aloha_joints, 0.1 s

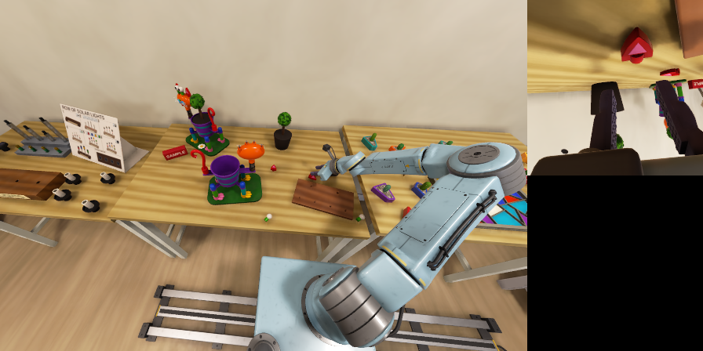R joints 51 61 51 112 16 9 80, 602 -16 54, 44 58 -69, -82 58 -3, 37. Torso joints 512. Base. Camera 16 192 694, 63 6 -78, 10 -100 0
[0.890, 1.063, 0.895, 1.953, 0.279, 0.155, 1.390, 0.51, 0.512, 0.000, 0.000, 0.000]

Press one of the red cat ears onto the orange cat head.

[0.893, 1.076, 0.891, 1.959, 0.294, 0.141, 1.399, 0.51, 0.512, 0.000, 0.000, 0.000]
